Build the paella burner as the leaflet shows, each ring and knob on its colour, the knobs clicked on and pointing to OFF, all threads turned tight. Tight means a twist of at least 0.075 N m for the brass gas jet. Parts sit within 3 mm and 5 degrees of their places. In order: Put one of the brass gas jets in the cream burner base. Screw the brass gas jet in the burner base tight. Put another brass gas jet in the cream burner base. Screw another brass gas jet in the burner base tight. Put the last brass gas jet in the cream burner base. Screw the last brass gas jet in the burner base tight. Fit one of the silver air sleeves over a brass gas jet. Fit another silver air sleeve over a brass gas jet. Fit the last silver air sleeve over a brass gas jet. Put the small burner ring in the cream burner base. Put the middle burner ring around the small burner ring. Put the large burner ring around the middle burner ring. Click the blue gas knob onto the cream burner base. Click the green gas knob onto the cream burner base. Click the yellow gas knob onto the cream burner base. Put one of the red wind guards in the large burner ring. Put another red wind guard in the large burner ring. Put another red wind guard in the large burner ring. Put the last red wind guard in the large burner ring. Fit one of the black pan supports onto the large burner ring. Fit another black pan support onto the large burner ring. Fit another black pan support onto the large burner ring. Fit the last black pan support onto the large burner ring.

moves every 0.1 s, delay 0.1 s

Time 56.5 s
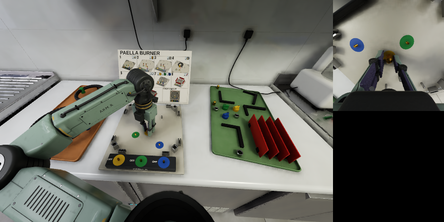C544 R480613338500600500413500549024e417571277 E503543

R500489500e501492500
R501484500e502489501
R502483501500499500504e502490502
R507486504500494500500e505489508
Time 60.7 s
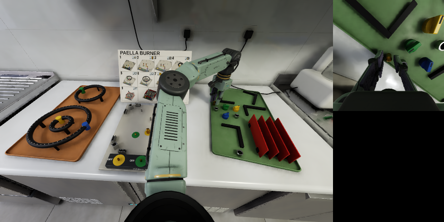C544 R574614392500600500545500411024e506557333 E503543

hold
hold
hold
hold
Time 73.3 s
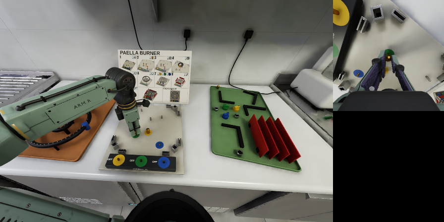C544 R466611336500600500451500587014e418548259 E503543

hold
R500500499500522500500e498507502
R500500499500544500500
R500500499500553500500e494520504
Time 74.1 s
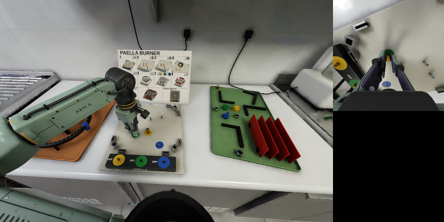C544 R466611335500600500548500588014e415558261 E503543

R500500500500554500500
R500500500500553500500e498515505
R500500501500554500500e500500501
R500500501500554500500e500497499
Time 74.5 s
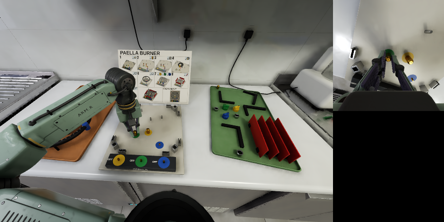C544 R466611335500600500596500527014e414566263 E503543

R500500501500553500500e500504502
R500500501500554500500e500498499
R501500501500554500500e500498500
R501500501500554500500e500500501
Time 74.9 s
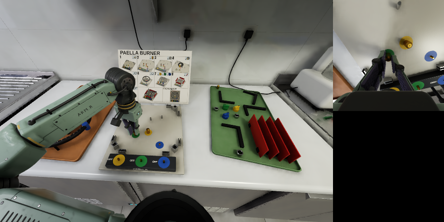C544 R466611335500600500586500450014e414565263 E503543

R501500501500553499500e501495499
R501500501500553499500
R501500501500553499500e499505501
R502500501500554499500e500497499
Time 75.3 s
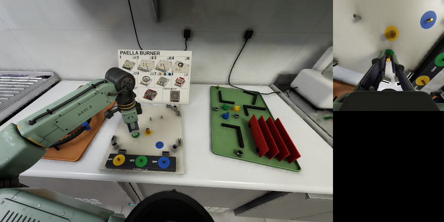C544 R465611335500600500525500403014e414565263 E503543

R502500501500554500500e500498500
R502499500500554500500e500498499
R502499500500553499500e500497498
R502499500500553499500e499503500
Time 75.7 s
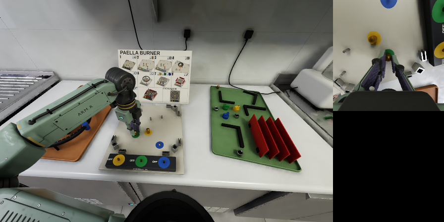C544 R466611335499600500448500414014e414564263 E503543

R502499500500554499500e500501501
R502499500500554499500e501497500
R502499499500554499500
R502499499500553500500e499512504
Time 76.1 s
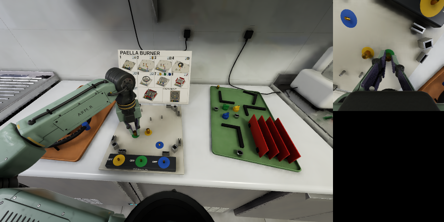C544 R465611336500600500403500477014e414564263 E503543

R501499499499549500500
R501499499499531500500
hold
R501499499500502499500
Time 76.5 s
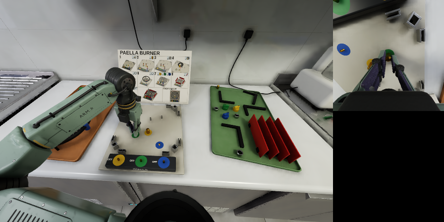C544 R466611336499600500406499533014e414570264 E503543

hold
hold
R501499499499500500510
hold
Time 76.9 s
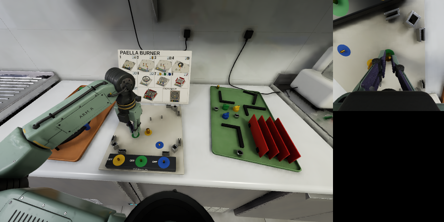C544 R466611336500600501406500534014e414570264 E503543

hold
hold
R500500500500496500500e500496498
R500500500500477500500e500491496
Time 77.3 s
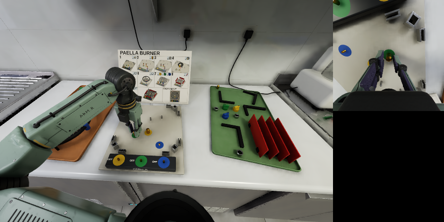C544 R466611335500600500406500534024e414570265 E503543

R500500500500458500500e501485495
R500500500500449500500
R500500500500446500500e502484495
R500500500500447500500
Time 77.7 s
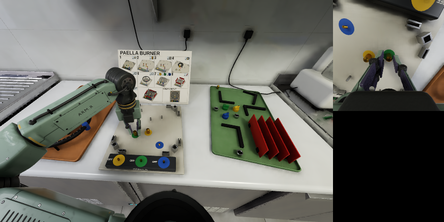C544 R466611335500600500404500473024e414565263 E503543

R500500500500447500500e503482494
R500500500500448500500
R500500500500447500500e504480494
R500500500501447500500
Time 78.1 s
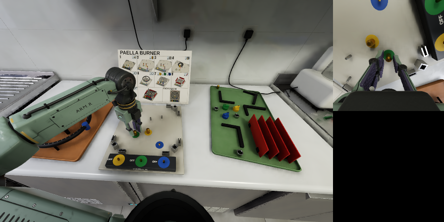C544 R466611336500600500451500413024e415557261 E503543

R500500500500446500500e506479495
R500500500500447500500e502494498
R500499500500447500500
R500500500500446500500e497507500
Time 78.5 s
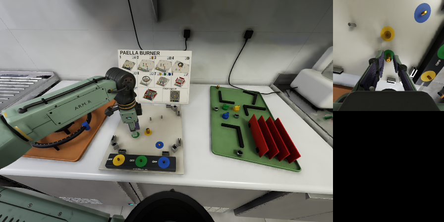C544 R466611335500600500528500404024e417550260 E503543

R500499500500447500500
R500500500500447500500e499501500
R500500500500447500500e500500500
R500500500500446500500e501498500
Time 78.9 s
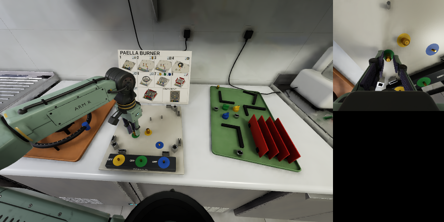C544 R466611335500600500588500453024e417551260 E503543

R500500500500447500500e500502501
R500500500500448500500
R500500500500447500500e499502500
R500500500500446500500
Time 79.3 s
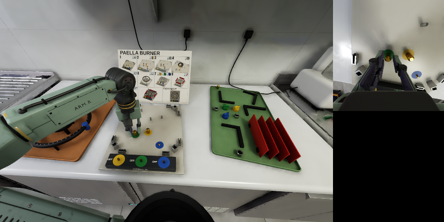C544 R466611335500600500596500529024e417551259 E503543

R500500500500446500500e500501500
R500500500500447500500e500501500
R500500500500447500500e500498499
R500500500500446500500e499501500
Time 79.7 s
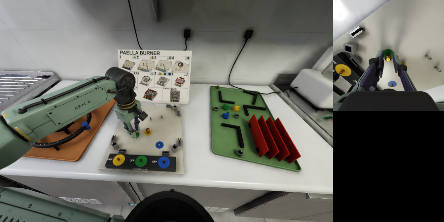C544 R466611336500600500546500589024e417551259 E503543

R500500500500447500500
R500500500500448500500
R500500500500451500500e500500499
R500500500500469500500
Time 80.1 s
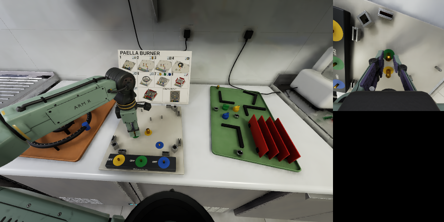C544 R466611335500600500469500595024e418549259 E503543

R500501500500489500500
R500500500
R500500500500500500476
hold
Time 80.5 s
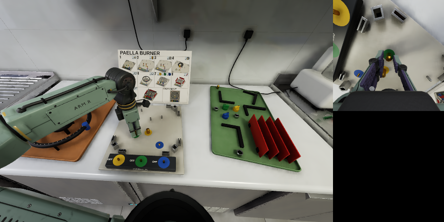C544 R466611335500600500452500588024e417550259 E503543

hold
hold
hold
hold
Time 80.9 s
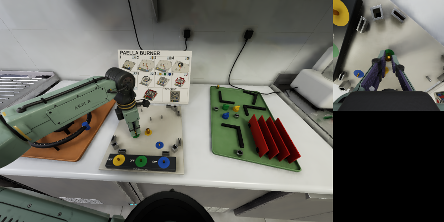C544 R466611336500600500452500588014e417550259 E503543

hold
hold
hold
hold
R500500499500522500500
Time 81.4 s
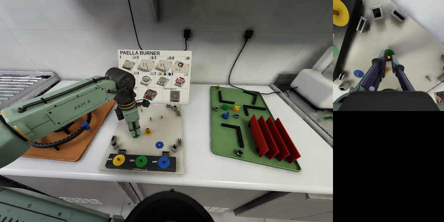C544 R466611336500600500452500588014e417550259 E503543

R500500499500544500500
R501499499500554500500
R501499500500554500500e495520505
R500499500500553500500
